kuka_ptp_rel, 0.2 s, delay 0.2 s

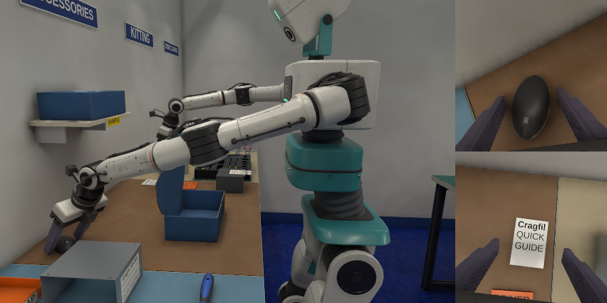R joints 85 46 -95 63 83 -63 22, 654 -393 105, 34 -2 -94, -5 -100 1, 98. L joints 73 16 -95 34 92 -36 -5, 752 180 17, 53 -22 -82, -38 -93 0, 80. Torso joints 390. Base. Camera 244 946 449, 8 -97 -21, -100 -8 1

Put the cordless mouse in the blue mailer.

L: PTP_REL {A1 -0.04, A2 0.04, A3 0.08, A4 0.00, A5 0.07, A6 0.05, A7 -0.14}
L: GRIP(68.4)
